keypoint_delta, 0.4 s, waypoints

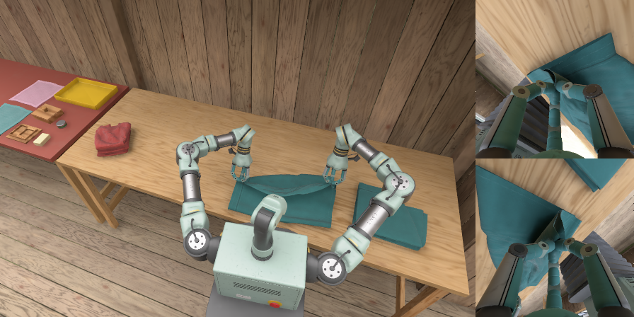R 385 1054 815, -9 97 -23, -28 -25 -93, 0, tips 0 -8 143, 8 4 143, -6 1 142. L -20 1130 897, -12 94 -33, 34 35 87, 0, tips 0 11 144, 5 -4 142, -5 -3 142. Base. Camera 1226, -2 74 67, 100 3 0

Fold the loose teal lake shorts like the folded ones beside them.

R512544542508506523494498487t500519487i473485478m525489479 L507519518508508524494496488t500479487i476515480m523513480 B500500500
